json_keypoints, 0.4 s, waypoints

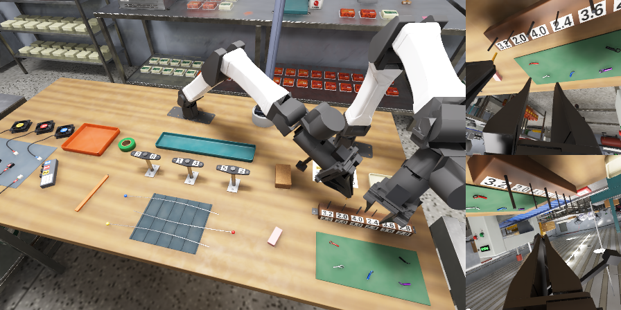R 347 298 103, 31 83 -46, -92 39 9, 6. L 391 360 106, 33 -28 -90, 50 86 -9, 34. Camera 761 161 619, -63 -25 -73, -34 94 -4
{"right": {"points": [310.5, 198.5, 158.1, 359.2, 293.3, 101.5, 335.7, 303.3, 103.9]}, "left": {"points": [351.4, 394.2, 213.9, 404.1, 383.1, 103.4, 377.1, 337.0, 108.1]}}

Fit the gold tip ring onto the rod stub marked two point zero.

{"right": {"points": [304.9, 204.0, 154.8, 352.6, 297.6, 95.9, 334.1, 305.2, 96.5]}}
